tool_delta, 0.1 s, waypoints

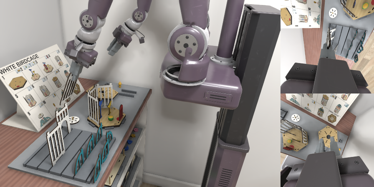R -126 337 1087, -59 80 10, -29 -33 90, 20. L -224 335 763, -37 92 13, 87 39 -30, 3. Base. Camera 625, 2 46 89, 100 -4 0

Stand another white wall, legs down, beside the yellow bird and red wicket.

R507498498503509496500 L505502499510500501497 B501499500
